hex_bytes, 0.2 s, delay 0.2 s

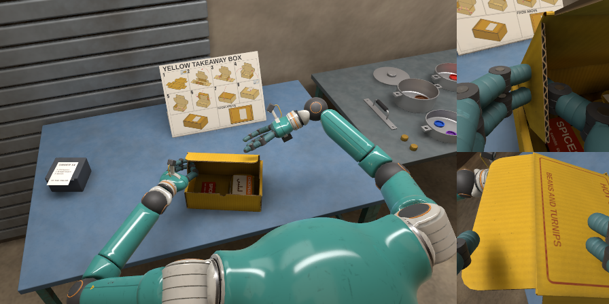R 42 790 888, -88 43 -19, 6 49 87, 95, tips 0 -57 146, 12 55 147, -12 56 146. L -159 881 895, 32 26 91, 94 0 -33, 0, tips 0 8 145, 12 -8 146, -12 -8 146. Base. Camera 1029, -2 68 74, 100 3 0

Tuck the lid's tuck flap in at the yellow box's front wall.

7F67FF85F8008008003EE800800800800800800800800800800800800800800800FFF800800800800800800800800800800800800
